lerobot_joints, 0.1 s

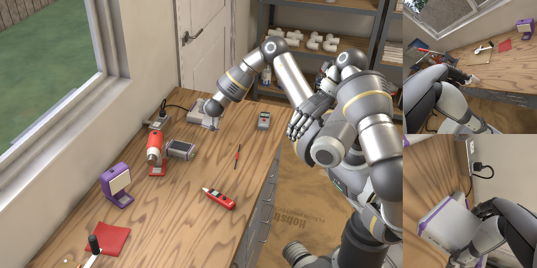R joints 22 131 -43 114 62 -67 70, 348 -660 129, -65 -37 -67, 55 -83 -7, 70, tips 14 -2 105, 18 80 106, 3 80 106, -10 79 102, -23 81 89. L joints 167 17 -64 103 -66 115 -84, 365 -23 490, 0 0 -100, -100 0 0, 81, tips 13 10 103, 18 -89 104, 3 -89 105, -11 -90 102, -24 -88 86. Torso joints 172. Camera 954 702 1179, -30 -73 -61, -92 39 -3
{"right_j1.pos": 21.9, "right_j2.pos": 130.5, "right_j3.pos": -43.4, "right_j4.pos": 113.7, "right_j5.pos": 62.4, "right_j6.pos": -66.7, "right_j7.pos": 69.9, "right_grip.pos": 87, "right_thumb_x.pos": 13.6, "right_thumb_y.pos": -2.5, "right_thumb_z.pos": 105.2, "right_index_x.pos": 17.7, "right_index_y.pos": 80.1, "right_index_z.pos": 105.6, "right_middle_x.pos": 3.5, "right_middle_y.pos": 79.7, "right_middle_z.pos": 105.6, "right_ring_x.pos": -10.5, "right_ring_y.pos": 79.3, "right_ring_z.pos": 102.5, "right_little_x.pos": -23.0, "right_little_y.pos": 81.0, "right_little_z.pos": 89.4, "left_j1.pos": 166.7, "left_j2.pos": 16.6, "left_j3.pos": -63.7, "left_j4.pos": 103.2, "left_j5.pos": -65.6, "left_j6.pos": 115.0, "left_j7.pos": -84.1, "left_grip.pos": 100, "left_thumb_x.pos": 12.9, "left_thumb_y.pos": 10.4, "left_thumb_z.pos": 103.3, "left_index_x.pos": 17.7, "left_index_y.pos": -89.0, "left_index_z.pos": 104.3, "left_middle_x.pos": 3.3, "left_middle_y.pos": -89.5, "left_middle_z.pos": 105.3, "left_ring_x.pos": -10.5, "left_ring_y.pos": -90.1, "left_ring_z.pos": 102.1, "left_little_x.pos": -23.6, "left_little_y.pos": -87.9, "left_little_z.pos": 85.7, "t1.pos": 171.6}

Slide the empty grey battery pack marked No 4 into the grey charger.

{"right_j1.pos": 28.9, "right_j2.pos": 130.4, "right_j3.pos": -47.8, "right_j4.pos": 110.5, "right_j5.pos": 65.9, "right_j6.pos": -57.9, "right_j7.pos": 65.0, "right_grip.pos": 68, "right_thumb_x.pos": 9.5, "right_thumb_y.pos": 28.2, "right_thumb_z.pos": 104.7, "right_index_x.pos": 17.0, "right_index_y.pos": 62.0, "right_index_z.pos": 105.7, "right_middle_x.pos": 3.5, "right_middle_y.pos": 69.3, "right_middle_z.pos": 104.6, "right_ring_x.pos": -10.1, "right_ring_y.pos": 74.9, "right_ring_z.pos": 102.7, "right_little_x.pos": -22.9, "right_little_y.pos": 79.9, "right_little_z.pos": 90.0, "left_j1.pos": 166.7, "left_j2.pos": 16.6, "left_j3.pos": -63.7, "left_j4.pos": 103.2, "left_j5.pos": -65.6, "left_j6.pos": 115.0, "left_j7.pos": -84.1, "left_grip.pos": 100, "left_thumb_x.pos": 12.9, "left_thumb_y.pos": 10.4, "left_thumb_z.pos": 103.3, "left_index_x.pos": 17.7, "left_index_y.pos": -89.0, "left_index_z.pos": 104.3, "left_middle_x.pos": 3.3, "left_middle_y.pos": -89.5, "left_middle_z.pos": 105.3, "left_ring_x.pos": -10.5, "left_ring_y.pos": -90.1, "left_ring_z.pos": 102.1, "left_little_x.pos": -23.6, "left_little_y.pos": -87.9, "left_little_z.pos": 85.7, "t1.pos": 171.7}
